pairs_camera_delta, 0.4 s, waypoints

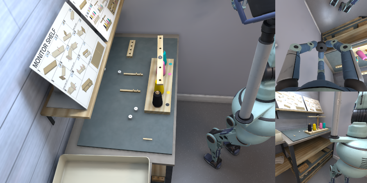R 602 -493 1398, 7 60 79, -88 41 -23, 27, tips 0 -21 146, 19 11 146, -19 11 146. Base. Camera 2053, -8 -61 -79

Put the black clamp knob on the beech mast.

position x=-1 y=+0 z=+0 grip=-15 thumb thumb_x=+0 thumb_y=+19 thumb_z=-9 index index_x=-24 index_y=-14 index_z=-15 middle middle_x=+24 middle_y=-15 middle_z=-15 | base forward=+16 left=+31 turn_left=+8.7
